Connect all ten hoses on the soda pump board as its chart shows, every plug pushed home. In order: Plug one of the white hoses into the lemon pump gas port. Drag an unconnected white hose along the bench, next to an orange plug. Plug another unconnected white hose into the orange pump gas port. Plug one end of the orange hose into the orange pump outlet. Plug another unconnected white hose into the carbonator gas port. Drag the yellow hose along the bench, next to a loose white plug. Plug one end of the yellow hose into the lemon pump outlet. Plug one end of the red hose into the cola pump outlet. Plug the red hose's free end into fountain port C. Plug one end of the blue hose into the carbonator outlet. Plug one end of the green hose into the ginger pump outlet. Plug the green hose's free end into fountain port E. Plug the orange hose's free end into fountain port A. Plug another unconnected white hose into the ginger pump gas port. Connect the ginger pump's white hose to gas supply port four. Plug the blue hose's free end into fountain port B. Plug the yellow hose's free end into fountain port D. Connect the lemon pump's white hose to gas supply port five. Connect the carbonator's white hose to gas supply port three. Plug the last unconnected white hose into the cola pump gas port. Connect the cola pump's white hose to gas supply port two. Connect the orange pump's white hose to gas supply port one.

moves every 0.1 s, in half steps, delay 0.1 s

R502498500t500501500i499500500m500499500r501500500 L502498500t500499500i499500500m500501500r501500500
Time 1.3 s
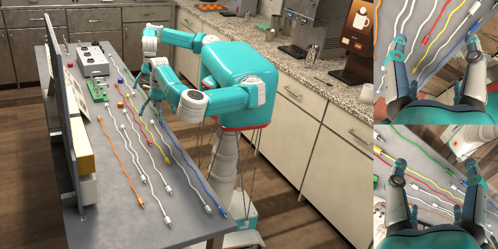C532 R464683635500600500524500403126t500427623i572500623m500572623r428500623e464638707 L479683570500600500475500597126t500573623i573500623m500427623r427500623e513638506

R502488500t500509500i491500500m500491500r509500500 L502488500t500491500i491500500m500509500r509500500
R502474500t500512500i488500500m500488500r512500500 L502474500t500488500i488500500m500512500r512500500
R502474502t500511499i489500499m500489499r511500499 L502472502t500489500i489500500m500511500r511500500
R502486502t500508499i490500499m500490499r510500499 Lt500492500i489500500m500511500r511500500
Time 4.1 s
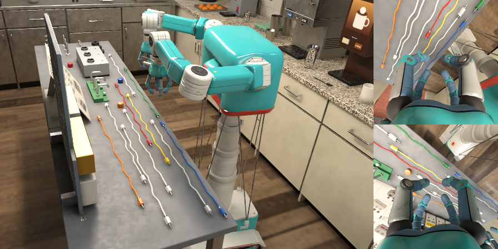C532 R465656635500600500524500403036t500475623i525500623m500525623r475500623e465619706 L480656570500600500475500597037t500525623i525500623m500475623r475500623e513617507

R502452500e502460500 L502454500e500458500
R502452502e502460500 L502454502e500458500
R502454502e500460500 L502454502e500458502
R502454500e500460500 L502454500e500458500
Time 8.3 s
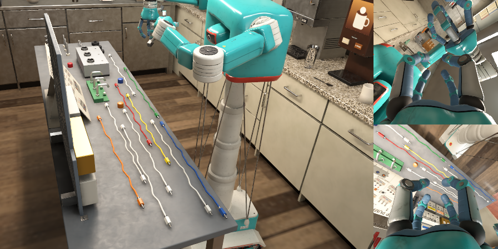C532 R465619635500600500524500403036t500475623i525500623m500525623r475500623e465585705 L481598614494510599402517492037t500525623i525500623m500475623r475500623e522598499

L417512455541440422500
L419534443539440420500
L425554433539438418500
L439576423535436420500
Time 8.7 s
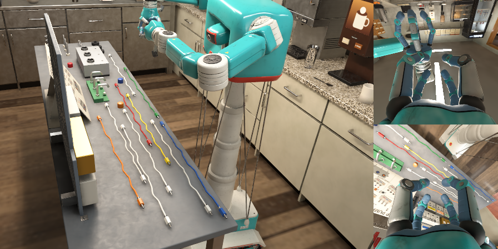C532 R465619635500600500524500403036t500475623i525500623m500525623r475500623e465585705 L462600605451497587440574470037t500525623i525500623m500475623r475500623e526603496

L455594417529438422500
L473610414527438422500e520518490
L495616414523438424500e520516492
L517622414517438426500e520520494
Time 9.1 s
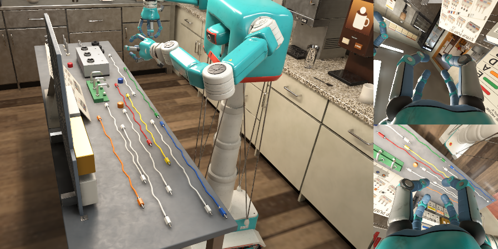C532 R465619635500600500524500403036t500475623i525500623m500525623r475500623e465585705 L450621586421519558508597479037t500525623i525500623m500475623r475500623e531609494

L537620418511440430500e520520494
L555618419507442432500e520520494
L569608425503446436500e518514494
L581596433499450440500
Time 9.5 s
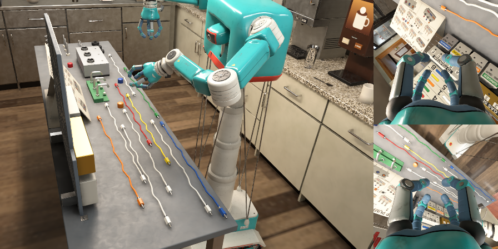C532 R465619635500600500524500403036t500475623i525500623m500525623r475500623e466585705 L457649567423559525562579505037t500525623i525500623m500475623r475500623e536613492

L587582439495452444500
L591568445493456450500
L591554451491462454500
L589544457489468458500
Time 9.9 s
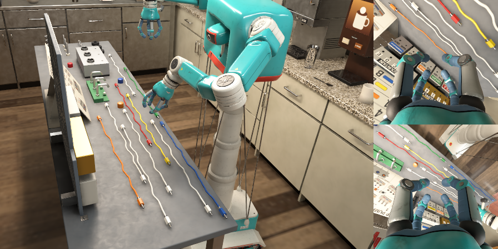C532 R465619635500600500524500403036t500475623i525500623m500525623r475500623e465585705 L475669553450586500582548530037t500525623i525500623m500475623r475500623e540616491

L582532463488472462500
L574522469490476466500
L564516473490480472500
L554510479490484478500
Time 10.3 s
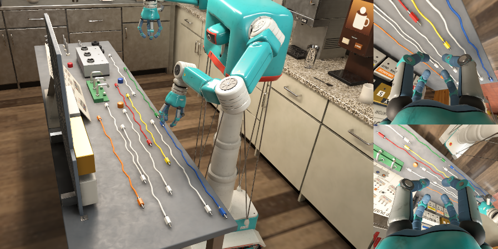C532 R465619635500600500524500403036t500475623i525500623m500525623r475500623e465585705 L494677544478596485585527546037t500525623i525500623m500475623r475500623e543618490

L544506483492488482500
L532502490494492486500
L522500494496494492500
L510498498498498496500
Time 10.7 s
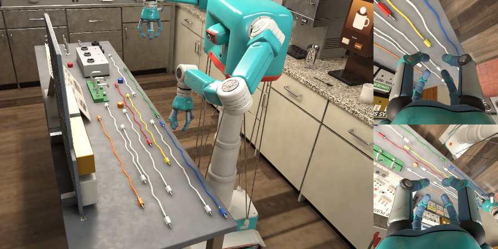C532 R465619635500600500524500403036t500475623i525500623m500525623r475500623e465585705 L504679539493597477583518553037t500525623i525500623m500475623r475500623e544618490

hold
L500498500500500500500
hold
hold
R502498502500502500500
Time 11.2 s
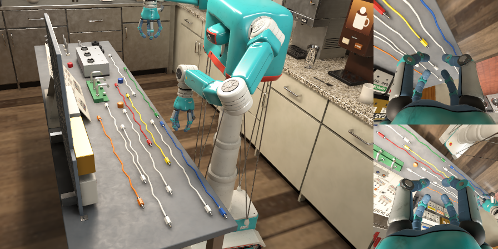C532 R465619635500600500524500403036t500475623i525500623m500525623r475500623e465585705 L505680539495597476583517553037t500525623i525500623m500475623r475500623e544618490

R500504504500506502500
R498514508502514502500
R494528512502526502500
R492538518502536504500e504530516
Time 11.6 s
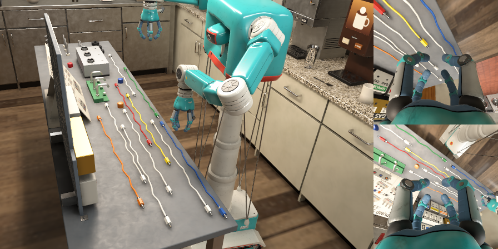C532 R464622636499600501516501401036t500475623i525500623m500525623r475500623e466586705 L505680539495597476583517553037t500525623i525500623m500475623r475500623e544618490

R492548524504544506500e504536518 Le502506502
R492558528504550506500e508536524
R492564532504556508500e510540526
R494570538504564510500
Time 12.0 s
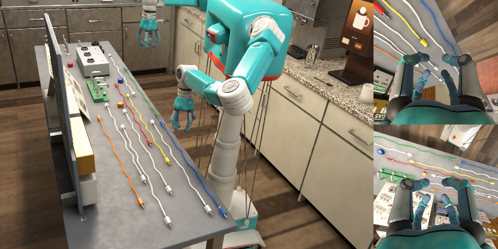C532 R462634642496600505482504402036t500475623i525500623m500525623r475500623e467593709 L505679539495597476583517553037t500525623i525500623m500475623r475500623e545619490

R501576542504568510500
R505574544502568512500
R509576546502570514500
R515576546500570514500
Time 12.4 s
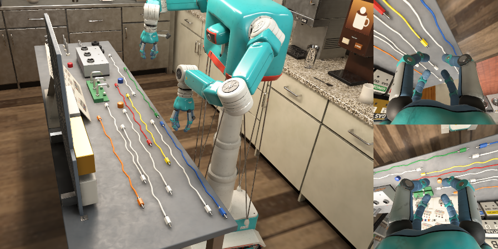C532 R461651651491599511436502423036t500475623i525500623m500525623r475500623e470602716 L505680539495597476583517553037t500525623i525500623m500475623r475500623e545619490

R521572546500566514500
R523566546498564512500e526536534
R525560542498560512500e524528532
R526552538498554512500e524528526
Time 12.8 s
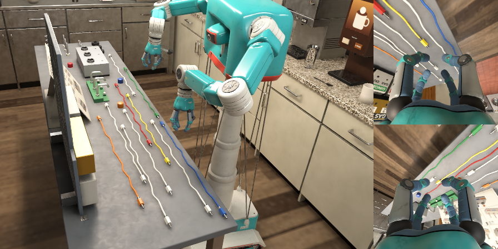C532 R465667661488598515407494464036t500475623i525500623m500525623r475500623e476611724 L505680539495597476583517553037t500525623i525500623m500475623r475500623e545619490

R526544534498548512500e526530526
R526538530496542510500e524524524
R522530524496534508500e520516520
R518522520498526506500e514510514
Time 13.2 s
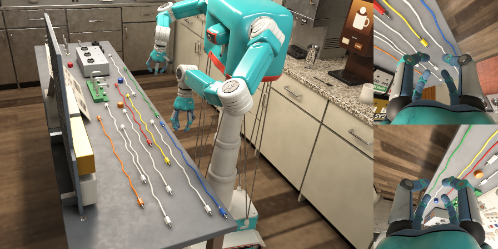C532 R470677668486597518401486497036t500475623i525500623m500525623r475500623e481617730 L505680539495597476583517553037t500525623i525500623m500475623r475500623e545619490

R514514514498518504500
R508506506500510504500
R504500502500504502500
hold
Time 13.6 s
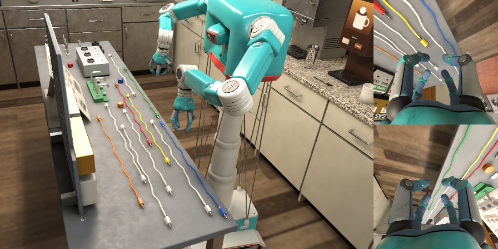C532 R473680670484597519402483509036t500475623i525500623m500525623r475500623e484619732 L505680539495597476583517553037t500525623i525500623m500475623r475500623e545619490

hold
B500500501
B500500506
B500500515
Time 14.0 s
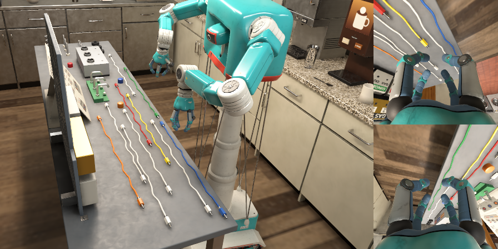C532 R473680670485597519402483509036t500475623i525500623m500525623r475500623e484619732 L505680539495597476583517554037t500525623i525500623m500475623r475500623e545619490

B500500527
B500501537
R502498498 L504498500 B500502545
B500503553
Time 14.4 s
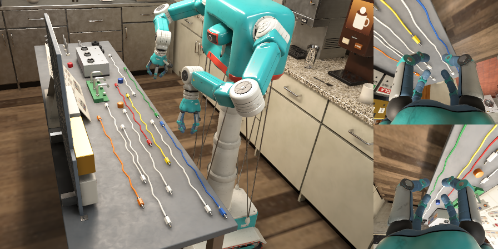C532 R469679663483597517401483501036t500475623i525500623m500525623r475500623e476619727 L512679535497597476578517560037t500525623i525500623m500475623r475500623e554619489

B500504561
L502496500 B501506568
B500508572
R500498498 B500510574
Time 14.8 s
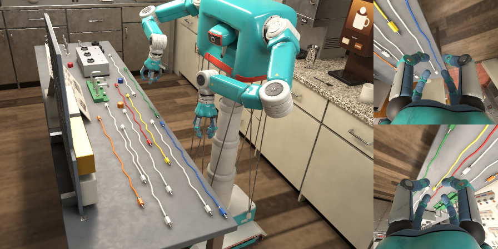C532 R463680645480597514403483482036t500475623i525500623m500525623r475500623e459619710 L529679527502597476565517574037t500525623i525500623m500475623r475500623e577619490

L502498500 B500512578
B500515577
B500518576
B501520576
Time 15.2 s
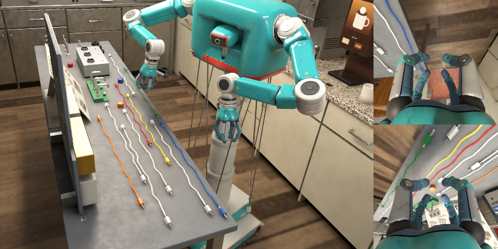C532 R460680622478597509410483461036t500475623i525500623m500525623r475500623e441619685 L551679523507597477547517587037t500525623i525500623m500475623r475500623e606619497

B503522574
B504524569
B504526559
R500498500 B504528548
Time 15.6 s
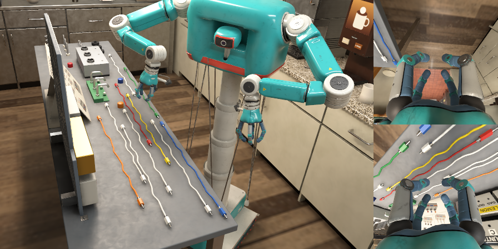C532 R462680597476597503422483440036t500475623i525500623m500525623r475500623e428619649 L576680523513597480524517596037t500525623i525500623m500475623r475500623e638619514

B504530543
L500498500 B504532534
B503533524
B502534516
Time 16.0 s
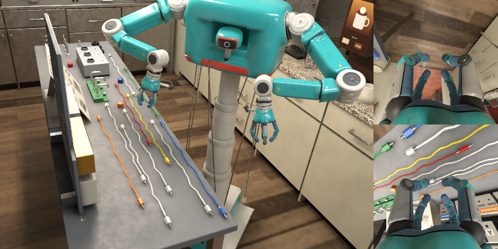C532 R465680585476597501429483431036t500475623i525500623m500525623r475500623e425619635 L586680525515597481513517598037t500525623i525500623m500475623r475500623e648619522

B502535509
R502496506 B506535506
B518536501
L498500494 B533535487
